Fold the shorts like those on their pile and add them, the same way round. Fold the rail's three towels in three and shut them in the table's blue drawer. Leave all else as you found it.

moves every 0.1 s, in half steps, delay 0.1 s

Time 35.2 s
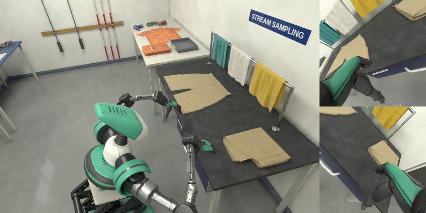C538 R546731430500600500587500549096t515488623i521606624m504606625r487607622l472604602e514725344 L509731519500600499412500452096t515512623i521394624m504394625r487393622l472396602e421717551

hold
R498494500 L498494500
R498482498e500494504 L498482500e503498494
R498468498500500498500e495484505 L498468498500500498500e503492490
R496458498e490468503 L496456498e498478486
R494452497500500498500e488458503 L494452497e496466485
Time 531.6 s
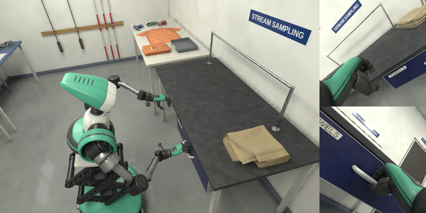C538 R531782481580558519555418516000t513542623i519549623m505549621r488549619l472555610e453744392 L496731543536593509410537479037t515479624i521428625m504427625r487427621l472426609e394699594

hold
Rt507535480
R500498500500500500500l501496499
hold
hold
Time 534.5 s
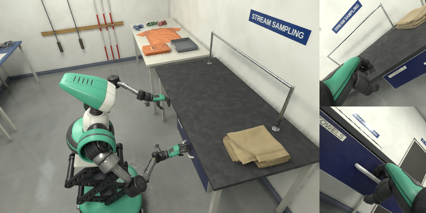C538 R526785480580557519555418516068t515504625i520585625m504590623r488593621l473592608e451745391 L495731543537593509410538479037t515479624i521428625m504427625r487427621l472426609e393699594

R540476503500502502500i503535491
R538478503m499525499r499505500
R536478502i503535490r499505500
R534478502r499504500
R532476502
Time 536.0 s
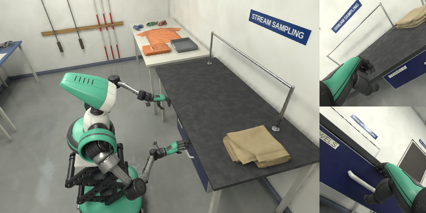C538 R522775478580557519555418515093t515505625i522615619m504610625r487590622l473592608e450743386 L496732544536593509410537478037t515479624i521428625m504427625r487427621l472426609e394699594

R451464488i500480505m500482501e495488473
R453464490i500487502m500485500
R455468490
R461472491
R467476492
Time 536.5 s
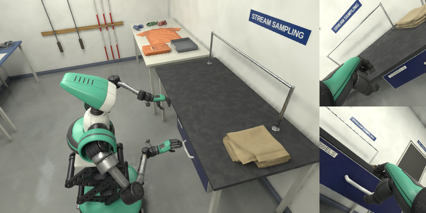C538 R510766475579558519556418515070t515505625i521590626m504590626r487590622l473592608e448741379 L496732543536593509410537479037t515479624i521428625m504427625r487427621l472426609e394699594

R474480495
R482486496
R488492497
hold
hold
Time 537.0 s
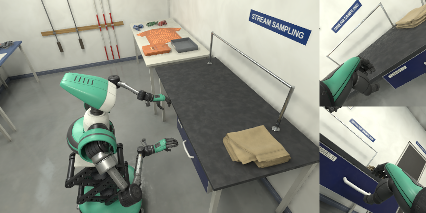C538 R504762474579558518556418515070t515505625i521589626m504590626r487590622l473592608e446740376 L496732543536593509410537479037t515479624i521428625m504427625r487427621l472426609e393699594

hold
R500498500
hold
R502498500
R502498500
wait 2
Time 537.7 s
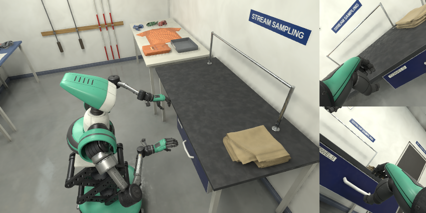C538 R504762474579558518556418515070t515505625i521589626m504590626r487590622l473592608e446740376 L496731543536593509410537479037t515479624i521428625m504427625r487427621l472426609e394699594

hold
hold
hold
hold
hold
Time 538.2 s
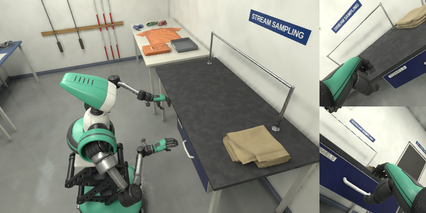C538 R504762474579558518556418515070t515505625i521589626m504590626r487590622l473592608e446740376 L496731543536593509410537479037t515479624i521428625m504427625r487427621l472426609e394699594

hold
hold
hold
hold
hold
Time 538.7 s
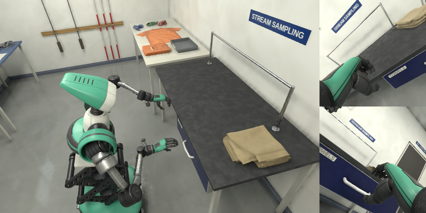C538 R504762474579558518556418515070t515505625i521589626m504590626r487590622l473592608e446740376 L496731543536593509410537479037t515479624i521428625m504427625r487427621l472426609e394699594

done
